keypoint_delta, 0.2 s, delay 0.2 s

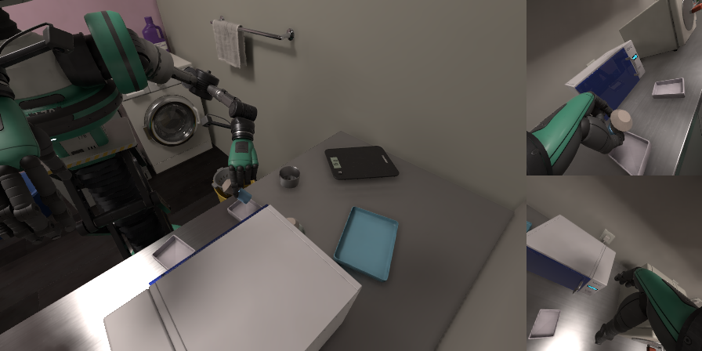R -297 231 224, 0 100 0, 52 0 -85, 96, tips 15 -12 123, 21 106 124, 4 106 125, -13 107 122, -28 104 102. L -100 463 448, -10 94 -33, -9 32 94, 14, tips 15 -26 124, 15 -66 125, 7 -45 62, -10 -43 56, -22 -42 51. Camera 568, -4 68 73, 100 6 0

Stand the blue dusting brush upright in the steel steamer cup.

R500500500 L569504549459481469467491498t501492498i501508498m500501501r500501500l500500500
